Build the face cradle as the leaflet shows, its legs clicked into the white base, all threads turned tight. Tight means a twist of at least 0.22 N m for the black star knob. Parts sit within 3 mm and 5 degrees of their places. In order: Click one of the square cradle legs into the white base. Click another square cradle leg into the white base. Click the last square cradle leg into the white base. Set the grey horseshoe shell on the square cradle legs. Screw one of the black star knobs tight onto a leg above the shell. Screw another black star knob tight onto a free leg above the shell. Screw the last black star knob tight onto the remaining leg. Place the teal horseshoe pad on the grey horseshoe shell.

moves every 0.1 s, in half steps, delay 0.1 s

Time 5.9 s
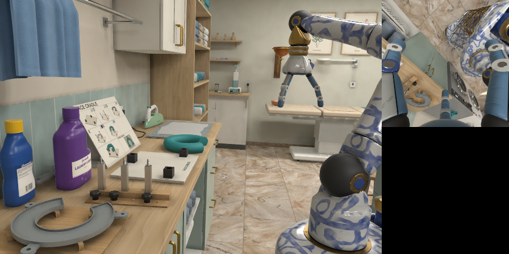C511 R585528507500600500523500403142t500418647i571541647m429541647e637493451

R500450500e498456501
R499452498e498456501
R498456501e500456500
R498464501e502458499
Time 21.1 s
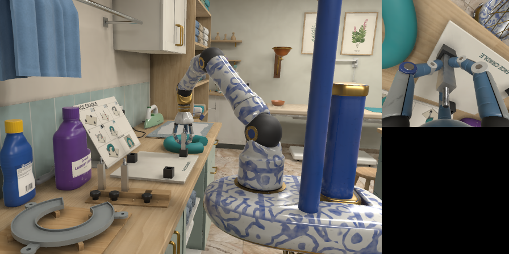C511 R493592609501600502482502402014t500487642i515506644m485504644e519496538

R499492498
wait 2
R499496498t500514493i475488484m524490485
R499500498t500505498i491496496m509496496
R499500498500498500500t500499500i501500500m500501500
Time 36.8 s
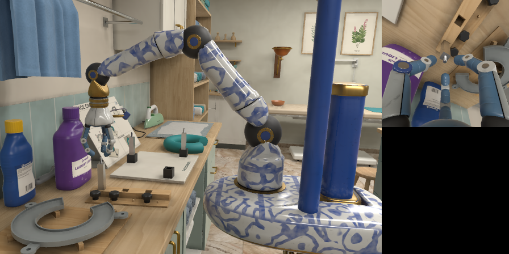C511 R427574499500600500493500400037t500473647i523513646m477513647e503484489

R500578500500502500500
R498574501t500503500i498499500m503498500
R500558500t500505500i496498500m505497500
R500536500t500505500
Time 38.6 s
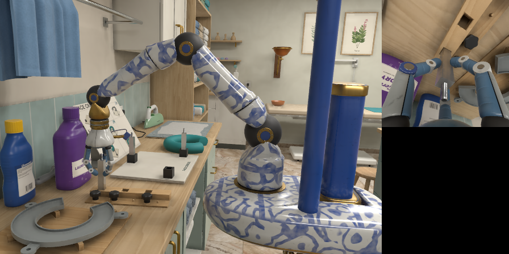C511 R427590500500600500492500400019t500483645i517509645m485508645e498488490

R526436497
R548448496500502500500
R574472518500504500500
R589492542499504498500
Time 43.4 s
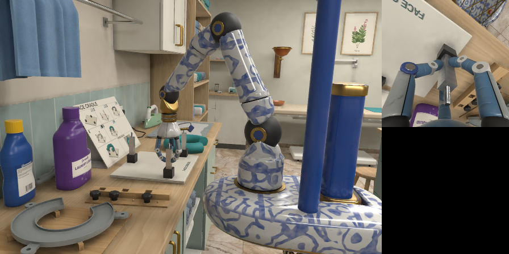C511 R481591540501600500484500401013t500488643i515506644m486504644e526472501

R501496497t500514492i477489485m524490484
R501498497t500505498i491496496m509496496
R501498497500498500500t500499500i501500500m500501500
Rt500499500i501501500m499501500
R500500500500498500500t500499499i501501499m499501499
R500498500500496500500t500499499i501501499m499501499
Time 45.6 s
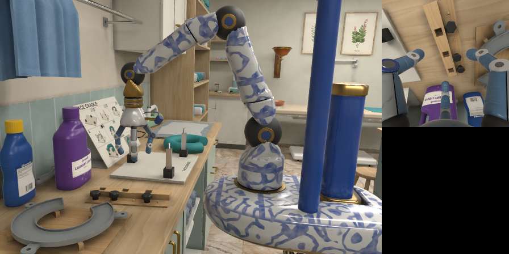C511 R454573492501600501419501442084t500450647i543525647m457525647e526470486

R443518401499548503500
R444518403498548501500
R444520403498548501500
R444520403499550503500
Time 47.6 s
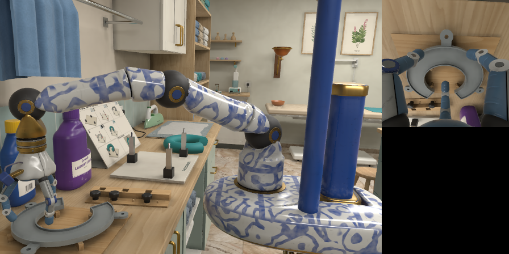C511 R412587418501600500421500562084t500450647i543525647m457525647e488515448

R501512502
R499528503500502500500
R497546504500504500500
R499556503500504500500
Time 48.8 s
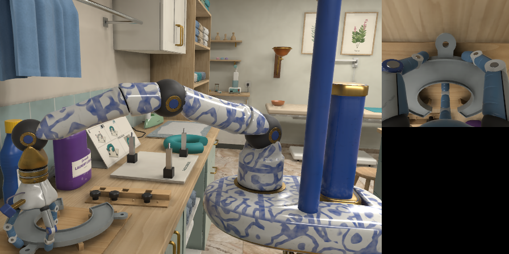C511 R412604418501600500423500563070t500458646i535520647m460523647e486521447

Rt500504500i496498499m505497499
Rt500509499i490495497m512493498
Rt500514498i484492495m518490496
Ri484492495m518490496
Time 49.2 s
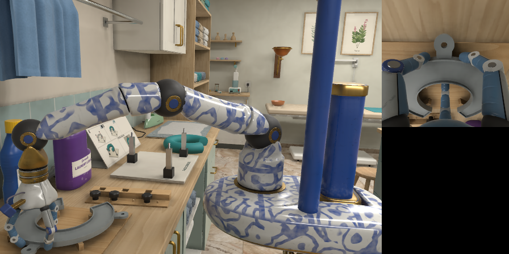C511 R412605419501600500423500563063t500461646i532517646m461522646e486521447

R500498500i486494496m518490496
R500492500501500502500i487497496m519489495
R500484500504498500500t500509497
R501472497508498498500i487499496m518489495
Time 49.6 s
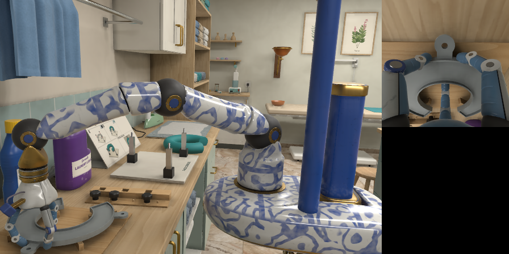C511 R412604419500600501423500563060t500464646i529514646m461522646e486520446

R501462497511498499500m517489496
R507446496509500500500
R519428497504502500500
R536428494502510499500i488500497m519489495
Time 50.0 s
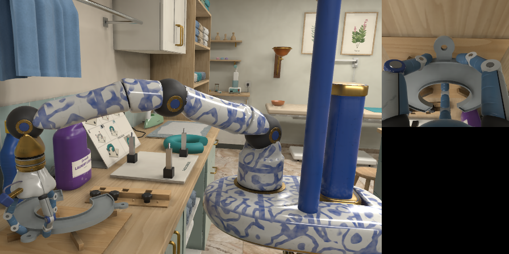C511 R413595418501600506422497563059t500465645i528514645m460522647e487520445

R555444492502522499500
R567460497504530498500t500506499i488501498
R569464512502532499500
R559462541502534499500e554430507
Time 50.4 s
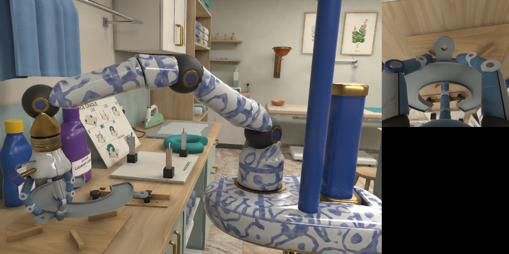C511 R425584417502600506433497575059t500465645i528515645m460522647e496505444

R542460573502536499500e544438522
R524462597503534496500i488502497m520490495e528450535
R509466612503532496500
R501468618504530498500
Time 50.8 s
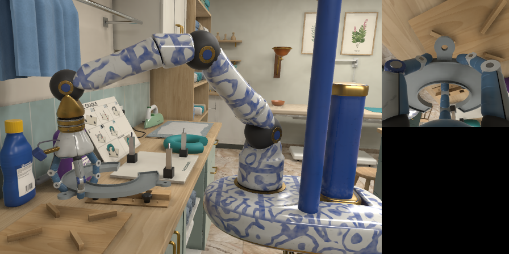C511 R432577430503600505452497588059t500465645i528515645m459522647e506491449

R501468618504530498500
R502468620502528499500
R501472623502528499500
R505476625503528496500
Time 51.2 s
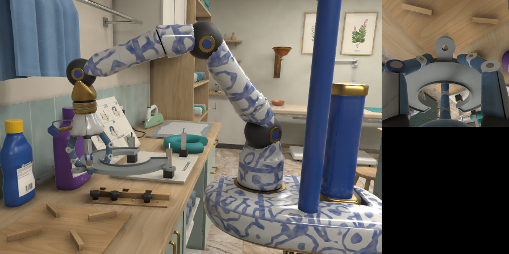C511 R432570459504600504474497597059t500466645i527516645m459522647e508484459

R505482625503530496500
R508488626502530499500
R509492628502528499500
R510496629502528499500
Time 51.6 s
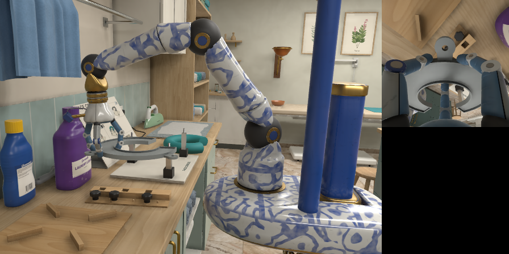C511 R433567482505600503493498600059t500466645i527516645m459522647e508481469

R511500628502528499500
R514500629504528498500t499504499i489502498m521491495
R514500629501528497500
R514500629501528497500
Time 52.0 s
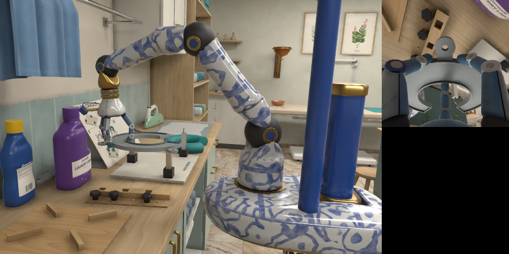C511 R436567513506600502517497599059t500466645i528516645m459523647e505482478

R518500632502528499500t499504499
R520500631502528499500t499504499m521490494
R521500633502528499500t499504499
R520500631502528499500t499504499
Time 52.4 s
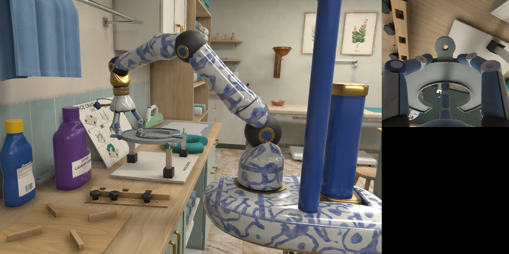C511 R439567541507600500537498593059t500466645i528516646m460523647e499487490

R524500631502530499500t499504499
R524500626502528499500t499504499
R525500621502526499500t499504499
R520500599502522499500t499504499
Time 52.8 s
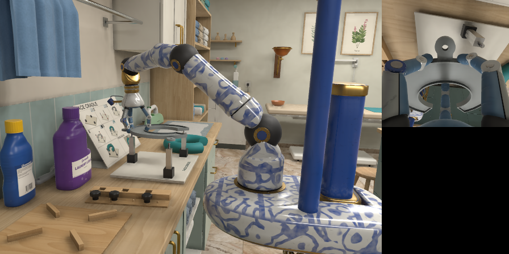C511 R444567568507600499555498583059t500466645i528516646m460523647e495496507

R514500567502514499500t499504499m521491494
R508500535502508499500t499504499
R505498513t499504499
Rt499504499i488501497
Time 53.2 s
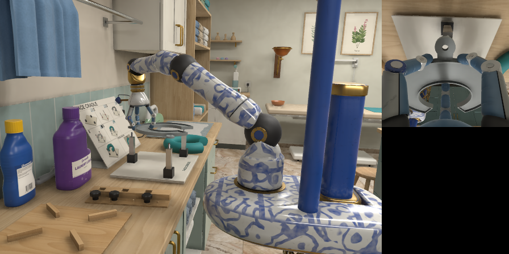C511 R446568581506600498563497577059t500466645i528516646m460524647e494503519

Rt499503499
Rt499503499
Rt499503499
Rt499503499
R501498497t499503499
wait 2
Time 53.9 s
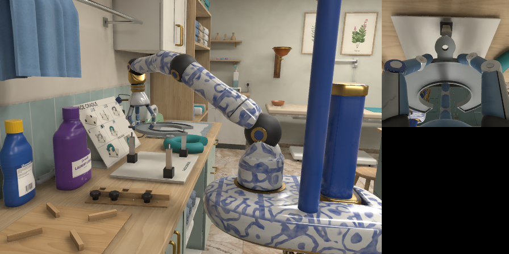C511 R447568581506600499563497577059t500466645i528516646m460524647e494503519

Rt499503500
Rt499503500
R502500499500500496500
R500506500t499503499
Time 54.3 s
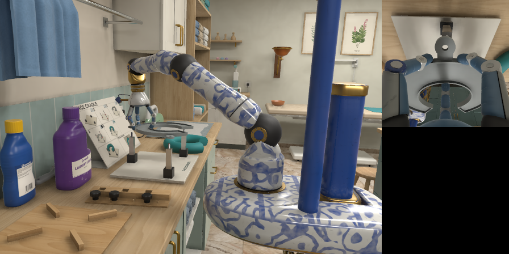C511 R447568581506600499563497577059t500466645i528516646m460524647e494503519

R498512501503502496500t499503499m520490494
R496514502503502496500t499503499
R498514501503502496500t499503499
R499508503503502496500t499503499
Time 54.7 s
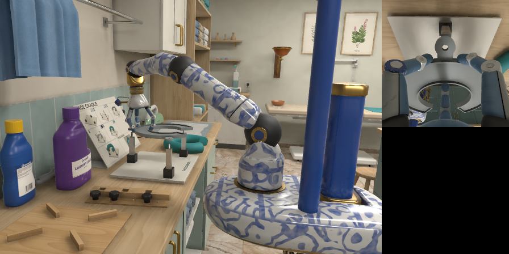C511 R446571581508600500564494577059t500466645i528516646m460523647e493505519

Rt499504499
hold
R501498497
hold
hold
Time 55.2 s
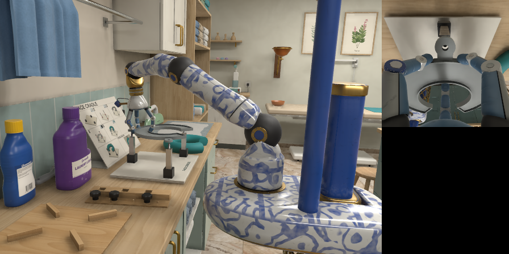C511 R446571582509600501565493576059t500466645i528516646m460523647e493505519

R501502502
R501508502497498499500
R502512499
R502512499
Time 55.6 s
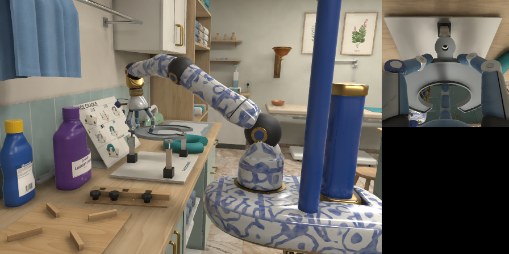C511 R446572582509600501564494576059t500466645i528516646m460523647e493506519

R502516499
R502520499
R500520500e492508490
R499516498e493508492
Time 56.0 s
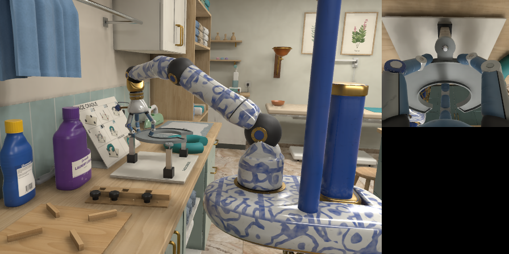C511 R446576582509600500564494577059t500466645i528516646m460523647e492506519

Re497504495
hold
Rt499503500
Rt499503500
R503502501500500500500t499502500i492499499m516493497
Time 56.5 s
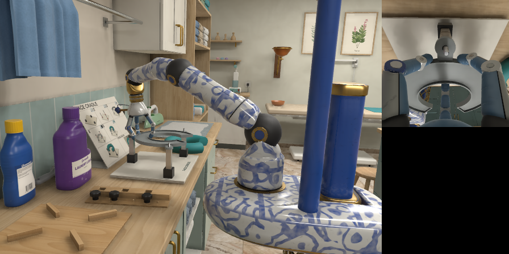C511 R446578582509600500564494577059t500466645i528516645m460523647e491507518

Rt500501499i497500499m505498499
R500500500t500500499i500501500m500501500
Rt500499500i501501500m499501500
R500500500500498500500t500498500i502502500m499501500
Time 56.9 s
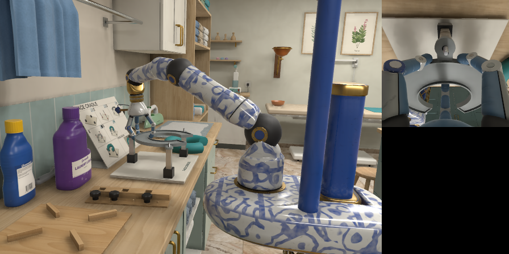C511 R446578582508600501564494577061t500465645i529516645m458524647e491507518

R502500499500496500500t500497500i502502500m499501500
Rt500492501i507505501m496503500
R500498500499496498500t500486501i512508501m493504500
R500496500m495503500
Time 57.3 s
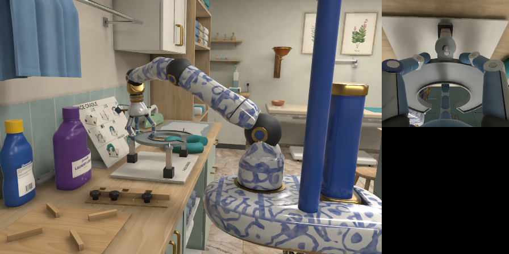C511 R446578582508600501563494578071t500459645i533519646m455526647e491507518

R500486500500498500500t500493501i507504500m499501500
R501472497500496500500t500504501i496498500m503498500
R505454481500484500500t500511501i490494500m508495500
R509446458498468501500t500512500i490494500m510494500
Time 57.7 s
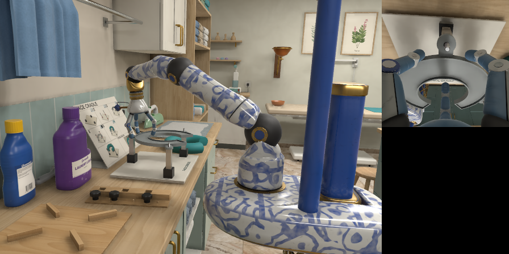C511 R446575582509600501561494579085t500451647i541524646m453528647e492506518

R516460425496446502500t500512500i490494500m510494500
R522484399496426502500t500512500i491494500m510494500
R524496386496416502500t500505500i496497500m510494500
R524498386495414503500t500505500i496498500m511494500
